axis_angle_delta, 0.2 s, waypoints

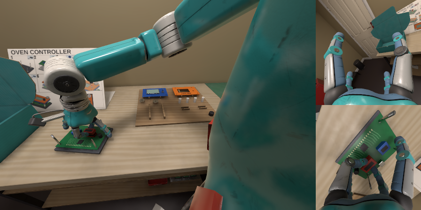R 471 -132 47, 21 4 -98, 50 -86 7, 13, tips 0 -11 121, 76 0 121, 0 15 122, -75 0 122. L 344 406 368, 95 -31 -7, -29 -94 17, 126, tips 0 73 123, 73 0 123, 0 -73 123, -73 0 123. Base. Head -55 36. Camera 126 -71 343, 46 -66 -59, -82 -57 0

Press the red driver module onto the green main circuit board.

right position: 0.0 0.0 -0.6; rotation: -0.61 0.79 0.09 0.1; gripper: 0.0; thumb: 0.0 2.9 -2.4; index: 0.0 0.0 0.0; middle: 0.0 -4.3 -4.6; ring: 0.0 0.0 0.0
left position: 0.0 0.0 0.0
base: 0.0 0.0 0.0
